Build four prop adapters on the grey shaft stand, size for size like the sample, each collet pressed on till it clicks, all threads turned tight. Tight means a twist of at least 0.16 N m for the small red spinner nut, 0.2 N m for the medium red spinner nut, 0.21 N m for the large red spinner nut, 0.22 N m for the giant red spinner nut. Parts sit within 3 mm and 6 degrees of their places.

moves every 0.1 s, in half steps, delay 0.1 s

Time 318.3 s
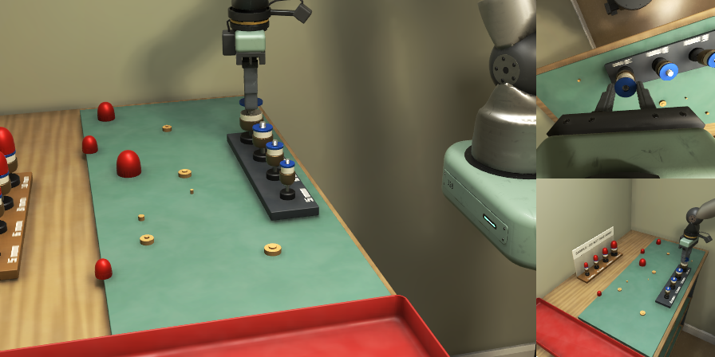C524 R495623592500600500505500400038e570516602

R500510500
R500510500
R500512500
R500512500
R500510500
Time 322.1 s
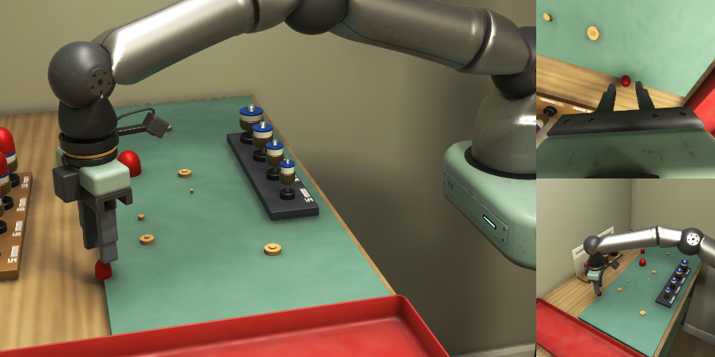C524 R450635485500600500560500420035e518568544

R500516500
R500532500
R500534500
R500524500
R500516500
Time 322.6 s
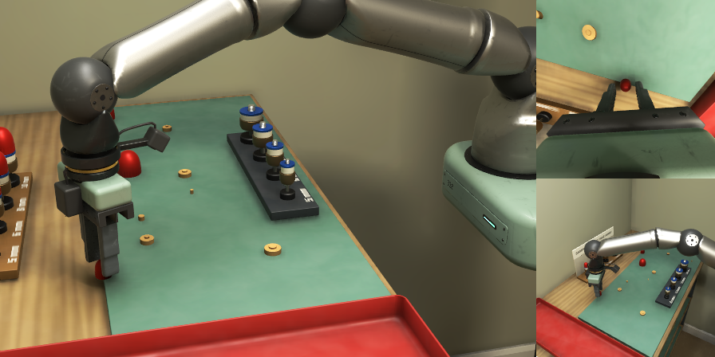C524 R450641485500600500560500420035e517570544

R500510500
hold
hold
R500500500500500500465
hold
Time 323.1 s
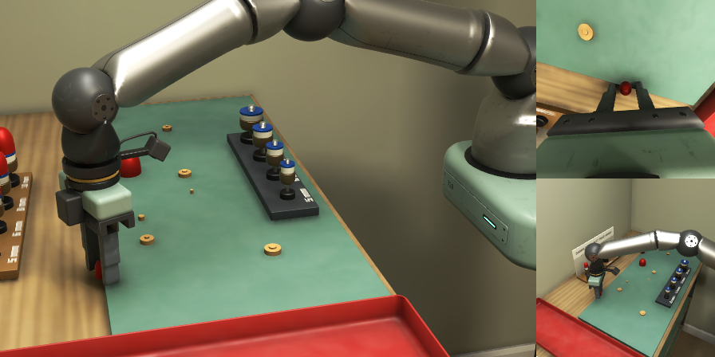C524 R450643485500600500560500420035e517570544

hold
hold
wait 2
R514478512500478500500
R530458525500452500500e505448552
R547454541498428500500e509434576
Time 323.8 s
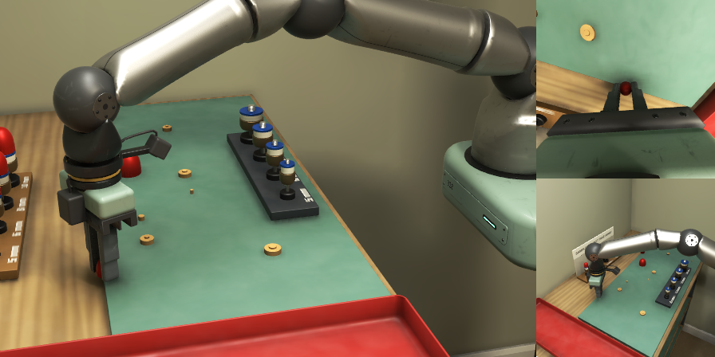C524 R452640487500600500570501428020e517564550

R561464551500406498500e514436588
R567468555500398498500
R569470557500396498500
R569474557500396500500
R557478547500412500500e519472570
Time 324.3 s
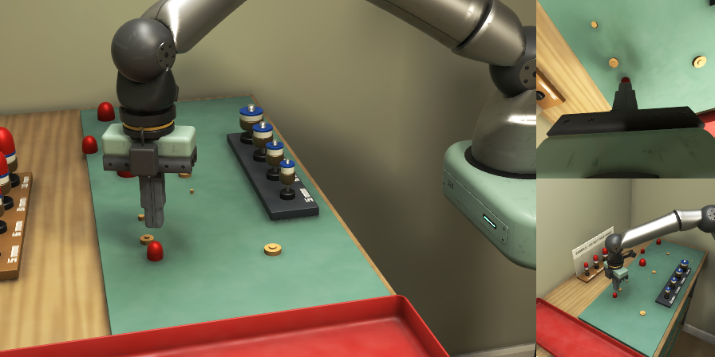C524 R469630501499600500599501512000e523548574

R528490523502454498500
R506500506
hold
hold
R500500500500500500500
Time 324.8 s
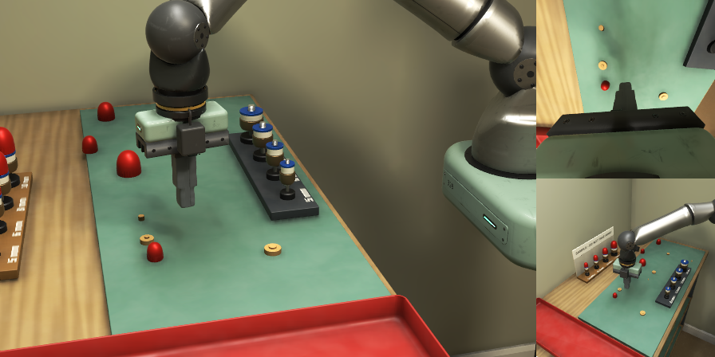C524 R475628506500600500591500541000e524547578

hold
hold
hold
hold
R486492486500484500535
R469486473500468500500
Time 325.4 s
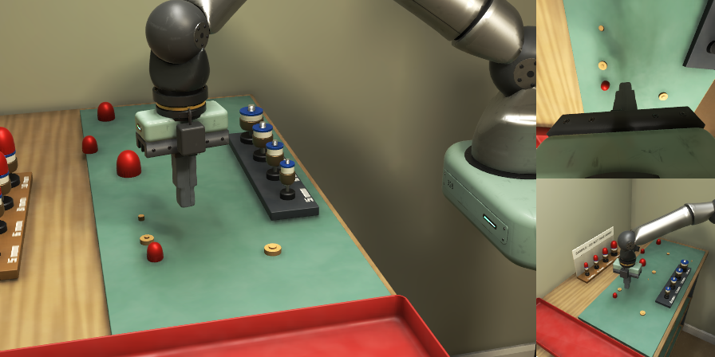C524 R474627505500600500589500546006e523548577

R457508463500456500500
R455534461500452500500
R467544473500466500500
R484536486500484502500
R494520496500494502500
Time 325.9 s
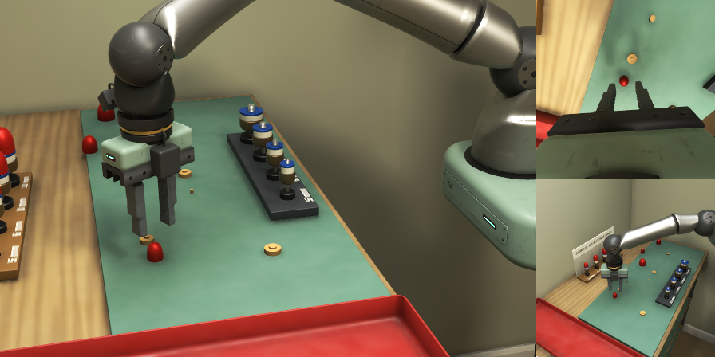C524 R464634497500600500569500572035e517559569

hold
R500500500
hold
R500504500
R502518498500494500500
R506532496498488500500
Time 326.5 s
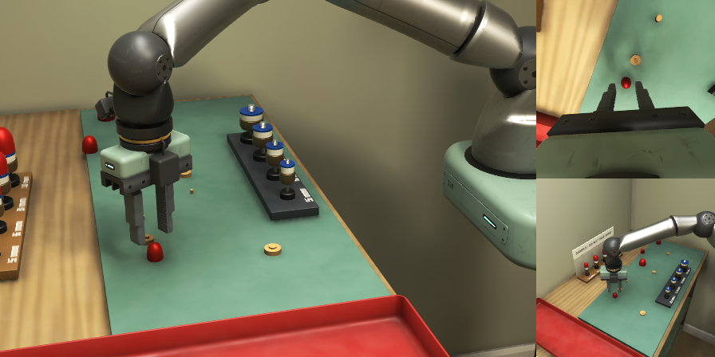C524 R464636497500600500568500573035e516560568

R504532496498490500500e490520506
R500524500
R500516500
R500508500
R500504500
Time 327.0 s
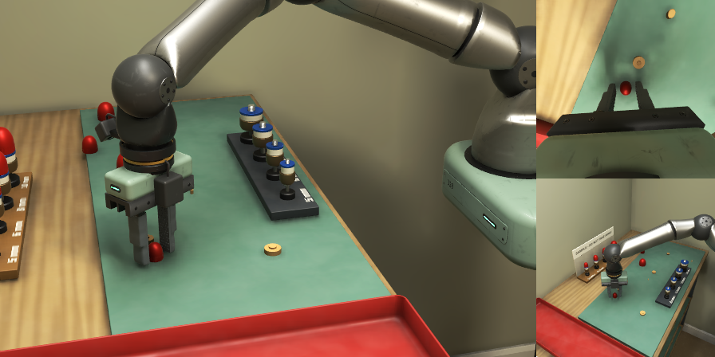C524 R465643496500600500564501577035e515563569

hold
hold
R500500500500500500465
hold
hold
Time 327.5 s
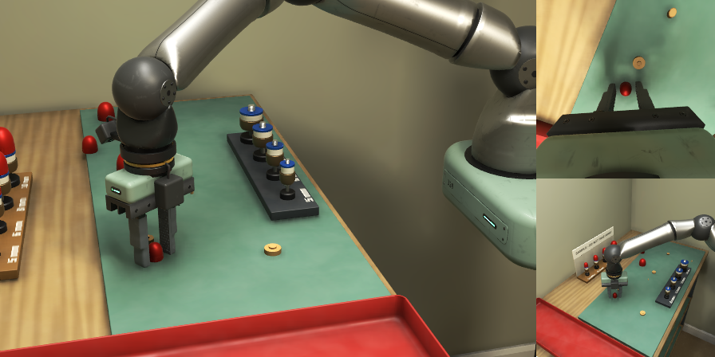C524 R465643496500600500564501577020e515563569

hold
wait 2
R514476512500488500500
R530452525500474500500
R553444547500452500500
R573450565502434498500e534452587
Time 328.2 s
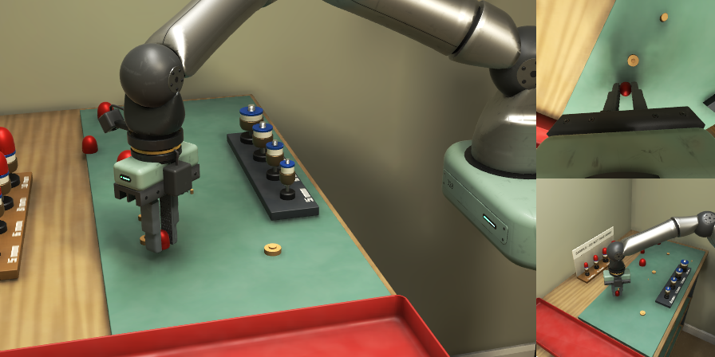C524 R470636500499600499552501585020e519556577

R583452574500424498500e538458597
R585456576500422498500e544462597
R587462576502420498500e548470595
R589466576502420498500e552480595
R585472574500422498500e552490593
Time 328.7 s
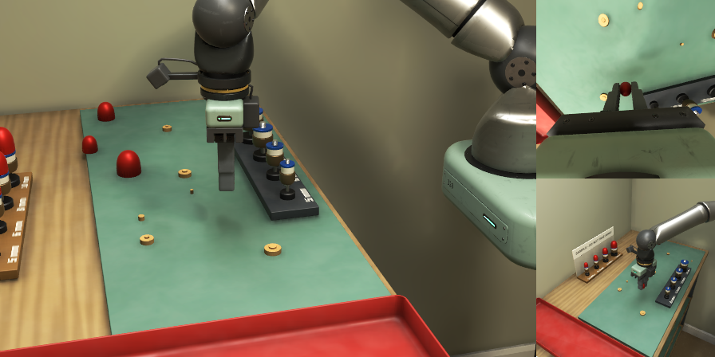C524 R493624521499600500481500598020e531546604

R577482569500428498500e546502587
R557500551500448498500
R537514531500468498500
R516512514500484498500
hold
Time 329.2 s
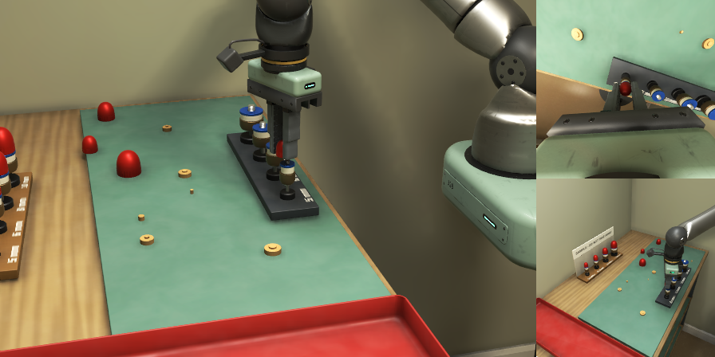C524 R509623535500600499436500577020e539547619

R500500500
hold
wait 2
R502502500
R502506500
R500510500
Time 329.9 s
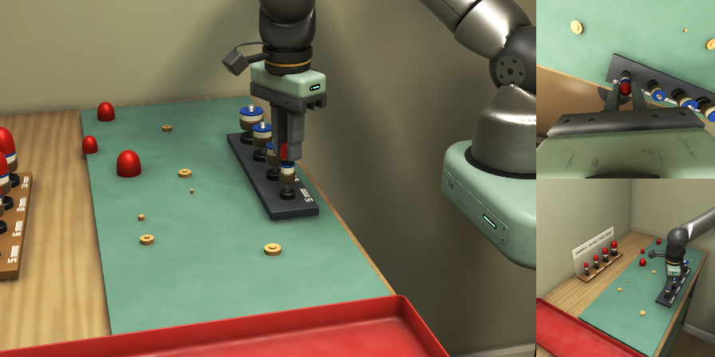C524 R509624535500600499435501576020e539548619

R500508500
hold
hold
R500502500500548500500
R500502500500598500500
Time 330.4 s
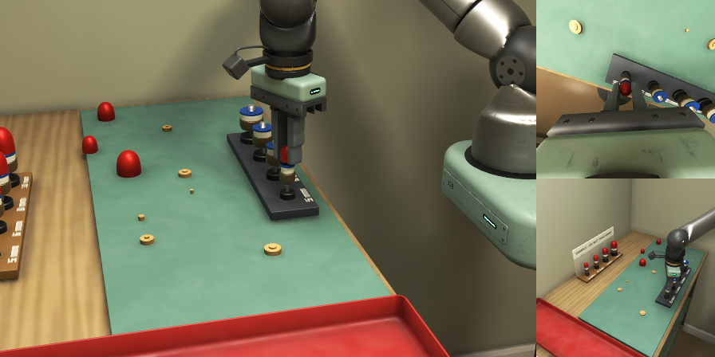C524 R509625535500600499448501585020e540546618

R500502500502614500500e529446471
R500502500502614500500
R500502500500614500500
R500502502500614500500
R500502502500614500500e533452455
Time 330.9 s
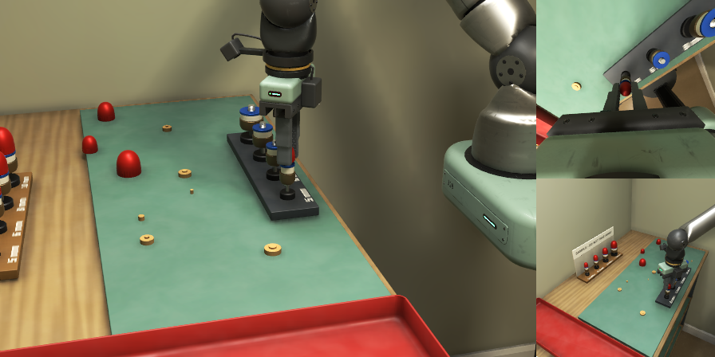C524 R509625535500600499553501585020e549530608

R500502500502614500500
R500502500502614498500
R500502502500614498500
R500502502500614500500e531468451
R500502502502614500500
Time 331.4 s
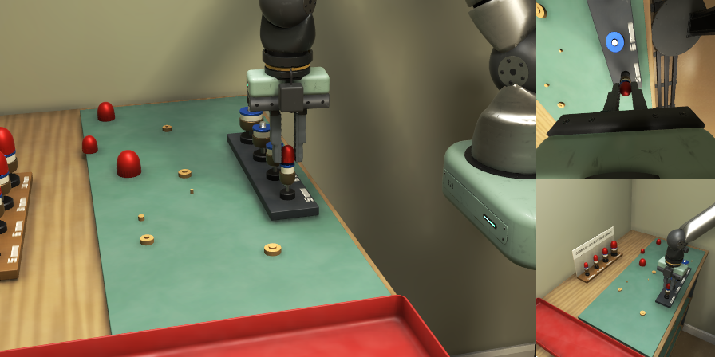C524 R509625535500600499600500490020e559519595

R500502502502612500500
R500502502502612500500
R500502502500614500500e519484462
R500502502500614500500
R500502502500614498500
